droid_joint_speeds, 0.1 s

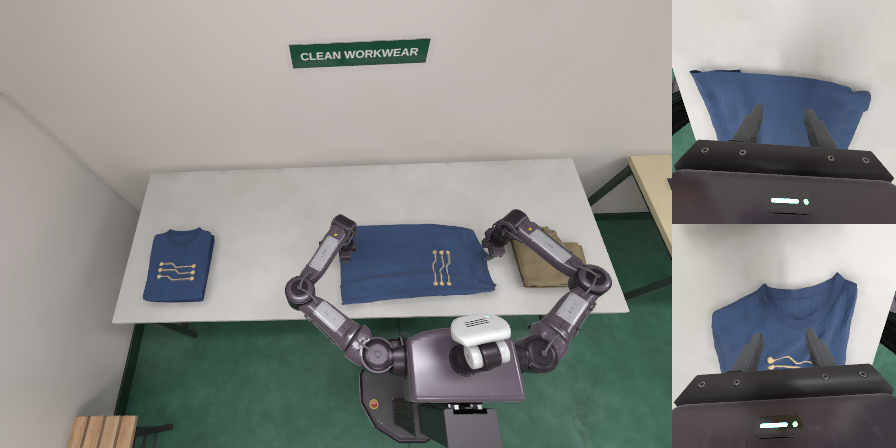R joints 92 50 -100 89 -82 1 39, 511 -284 139, 1 0 -100, -100 -1 -1, 56. L joints 89 54 -95 88 -84 0 34, 508 314 139, 0 0 -100, 100 0 0, 54. Torso joints 757. Base. Camera -32 297 1554, 44 4 -90, -1 -100 -4

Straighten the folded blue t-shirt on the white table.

[0.01, 0.04, 0.01, 0.06, 0.00, -0.01, 0.02, 0.49, 0.01, 0.03, 0.01, 0.07, -0.01, -0.01, 0.03, 0.51, 0.000, 0.173, 0.008, 0.00]
